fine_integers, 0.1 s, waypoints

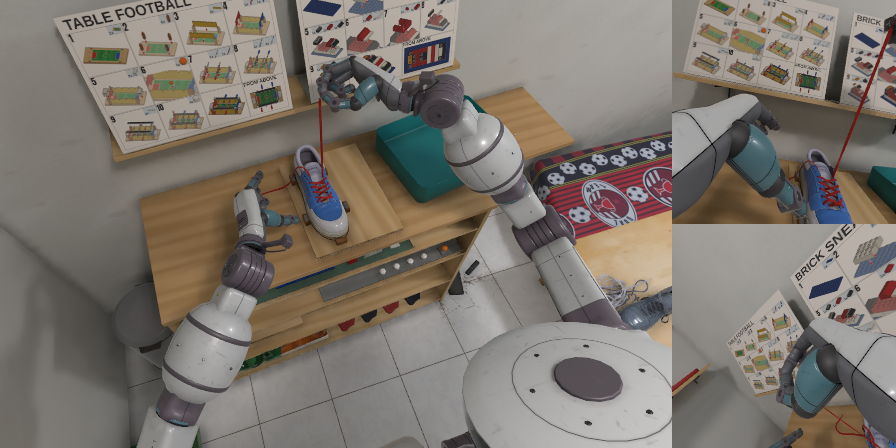R 841 42 1232, 3 97 -23, 98 1 17, 0, tips 24 50 134, 28 65 137, 8 56 79. L 805 181 991, 52 -62 -59, -85 -33 -40, 84, tips 22 13 152, 22 -129 153, 9 -54 93. Base. Camera 176 271 1826, 51 -20 -84, -37 -93 0
84095,4236,123204,-12992,-15067,-12268,0,2417,5032,13408,2762,6506,13654,845,5617,7881,80468,18082,99066,20344,-17156,13379,8429,2167,1283,15197,2170,-12930,15286,882,-5441,9331,0,0,0

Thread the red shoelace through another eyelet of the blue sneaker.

83590,4519,122434,-13058,-15091,-12277,0,2518,6044,12878,2958,5440,13026,846,5629,7886,79930,18882,99340,19212,-17595,12454,6976,2166,32,15309,2171,-12086,15451,884,-5441,9323,-4,-1,0
